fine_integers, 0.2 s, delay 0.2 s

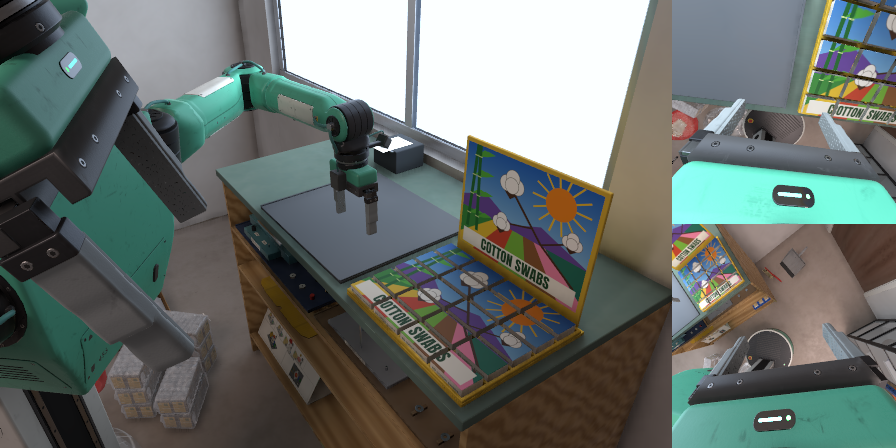R 408 -297 520, 35 19 -92, 30 -95 -8, 110. L 413 401 141, 3 -4 -100, 63 -77 5, 110. Base. Camera 537 -505 673, -15 84 -51, 99 15 -5
40799,-29723,52042,-29148,-4310,-5673,11000,41326,40129,14090,29138,10411,294,11000,0,0,0

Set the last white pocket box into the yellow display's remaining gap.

40813,-29744,52029,-29143,-4304,-5670,11000,38909,46516,14066,29575,10557,101,11000,5,-4,-2
